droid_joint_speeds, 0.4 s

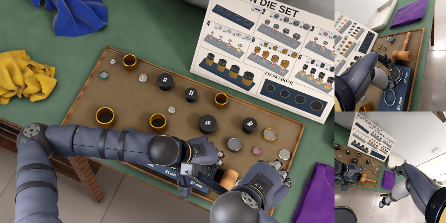R joints 128 19 -80 103 -87 100 -96, 433 5 396, 0 0 -100, 100 0 0, 96, tips 15 -12 123, 21 106 124, 4 106 125, -13 107 122, -28 104 102. L joints 55 52 -62 118 53 -67 32, 508 154 54, 0 0 -100, -86 50 0, 47, tips 15 -15 124, 24 -77 126, 6 -77 125, -10 -42 56, -22 -41 51. Torso joints 620. Camera 147 -38 1321, 31 27 -91, 65 -76 0

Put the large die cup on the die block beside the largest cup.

[0.00, 0.00, 0.00, 0.00, 0.00, 0.00, 0.00, 0.00, 0.000, 0.000, 0.000, 0.000, 0.000, 0.000, 0.000, 0.000, 0.000, 0.000, 0.000, 0.000, 0.000, 0.000, 0.000, 0.31, -0.34, -0.04, -0.77, 0.49, 0.12, -0.83, 0.47, 0.000, 0.000, 0.000, 0.000, 0.000, 0.000, 0.001, -0.002, 0.000, 0.000, 0.003, 0.016, 0.000, 0.004, 0.010, 0.000]
